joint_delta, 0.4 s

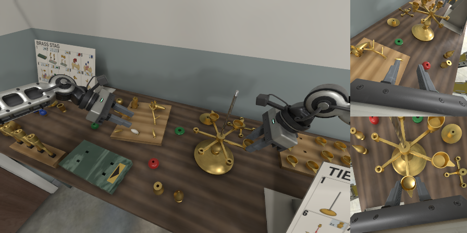R joints 81 62 -92 113 -86 63 -31, 412 -189 148, 7 37 -92, 98 -20 0, 33. L joints 53 67 -64 96 -59 57 -69, 453 226 158, 14 -74 -66, -98 -19 0, 42. Torso joints 454. Base. Head 8 45. Camera 120 11 530, 70 10 -71, 14 -99 0

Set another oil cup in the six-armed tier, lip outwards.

R499493503481506504485490 B500500500
